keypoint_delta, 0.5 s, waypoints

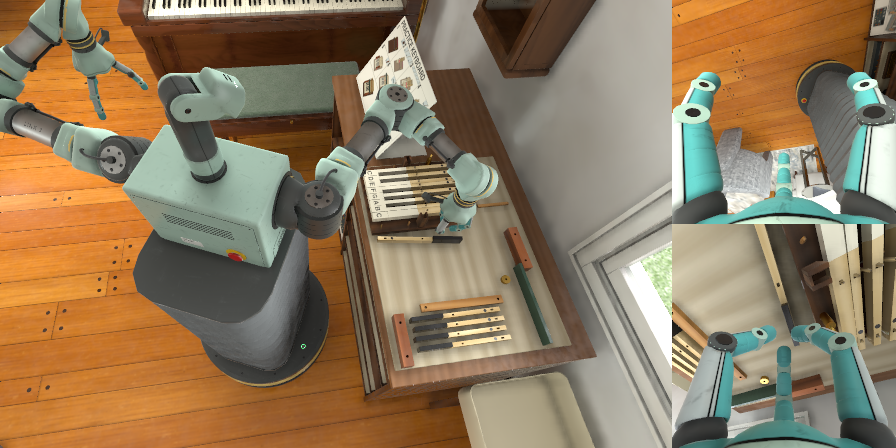R 373 958 514, 1 100 0, 73 0 68, 20, tips 0 -19 145, 16 9 145, -15 9 145. L -581 782 814, 0 100 0, 91 0 42, 142, tips 0 82 147, 71 -41 147, -71 -41 147. Base. Camera 1082, 4 88 47, 100 -5 0

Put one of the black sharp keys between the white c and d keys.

R439521507519499480477500517t500497502i503502502m496502502 L500500500 B500500500
